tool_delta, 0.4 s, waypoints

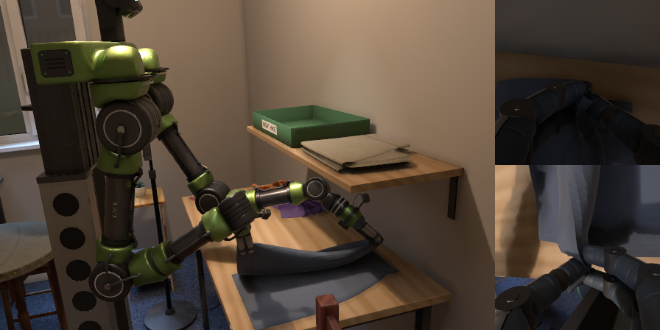R -39 527 1060, 8 89 45, 19 43 -88, 0, tips 0 -1 144, 12 12 146, -12 11 146. L 360 584 1179, 68 71 18, 27 -2 -96, 0, tips 0 14 145, 12 -1 147, -12 -3 146. Base. Camera 670, -2 27 96, 100 6 0

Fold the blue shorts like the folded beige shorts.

R510557497485497512500t500528480i500477489m500477488 L494509508515495515500t500471483i500525485m500522487 B500501500
